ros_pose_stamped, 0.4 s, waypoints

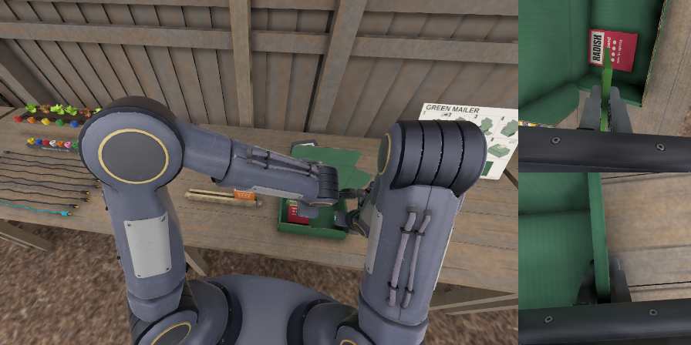R 424 -254 24, 48 0 -88, 0 -100 0, 9. L 382 -79 185, 41 0 -91, -91 1 -41, 7. Base. Head 8 50. Camera 48 10 702, 64 9 -77, 14 -99 0
right_pose: {position: {x: 0.4239, y: -0.2542, z: 0.0236}, orientation: {x: -0.969, y: 0.002, z: -0.246, w: 0.000}}
right_gripper: {position: 0.0088}
left_pose: {position: {x: 0.3820, y: -0.0785, z: 0.1848}, orientation: {x: -0.688, y: 0.695, z: -0.145, w: 0.150}}
left_gripper: {position: 0.0071}
base: {forward: 0.0000, left: 0.0000, turn_left: 0.000}
head: {pan: 0.138, tilt: 0.873}

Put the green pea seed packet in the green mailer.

right_pose: {position: {x: 0.4242, y: -0.2548, z: 0.0183}, orientation: {x: -0.966, y: 0.002, z: -0.259, w: 0.001}}
right_gripper: {position: 0.0000}
left_pose: {position: {x: 0.4332, y: -0.0969, z: 0.1308}, orientation: {x: -0.687, y: 0.694, z: -0.154, w: 0.153}}
left_gripper: {position: 0.0066}
base: {forward: 0.0000, left: -0.0002, turn_left: 0.000}
head: {pan: 0.137, tilt: 0.873}
